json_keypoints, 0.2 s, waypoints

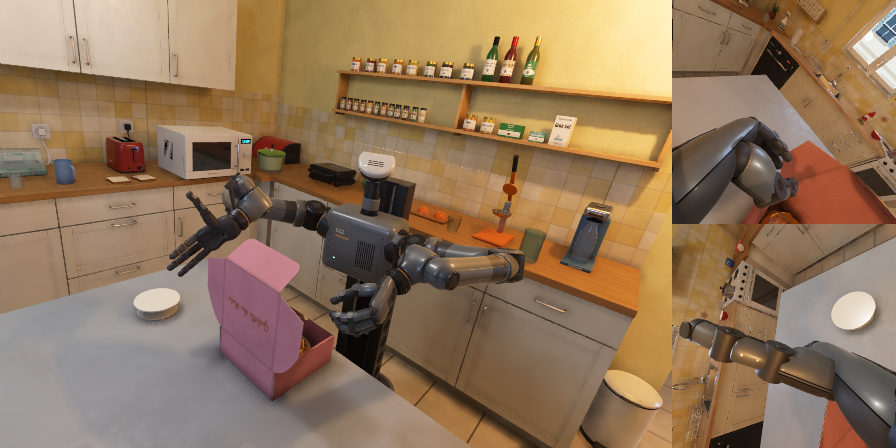R 707 -139 292, 89 44 -8, 29 -70 -65, 96, tips 122 5 51, 28 100 124, 6 153 101, -21 139 104. L 621 223 252, 44 -83 -34, -75 -55 36, 22, tips 17 -27 123, 25 -66 125, 6 -66 124, -14 -66 121. Base. Camera 1199 519 677, -82 -46 -34, -53 84 13
{"right": {"points": [599.5, -191.8, 302.0, 690.1, -98.2, 330.1, 723.3, -179.5, 254.4], "thumb": [121.8, 5.2, 50.7], "index": [28.5, 100.0, 124.5], "middle": [5.6, 152.6, 101.3], "ring": [-21.2, 138.6, 103.9]}, "left": {"points": [567.5, 322.4, 292.0, 604.6, 211.0, 259.3, 636.4, 234.2, 243.9], "thumb": [17.1, -27.1, 123.2], "index": [25.2, -65.8, 124.5], "middle": [5.6, -65.8, 124.5], "ring": [-14.3, -66.4, 120.9]}, "base": [0.0, 0.0, 0.000]}

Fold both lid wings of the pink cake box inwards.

{"right": {"points": [599.6, -192.0, 302.0, 690.1, -98.4, 330.1, 723.4, -179.7, 254.3], "thumb": [121.9, 5.0, 50.5], "index": [29.0, 100.0, 124.5], "middle": [5.6, 152.5, 101.4], "ring": [-21.1, 139.4, 103.1]}, "left": {"points": [574.5, 320.7, 293.4, 623.3, 211.0, 272.1, 652.4, 236.0, 253.1], "thumb": [17.2, -27.1, 123.2], "index": [25.7, -65.9, 124.6], "middle": [5.6, -65.5, 124.7], "ring": [-14.6, -66.4, 120.8]}, "base": [-0.1, 0.0, 0.000]}
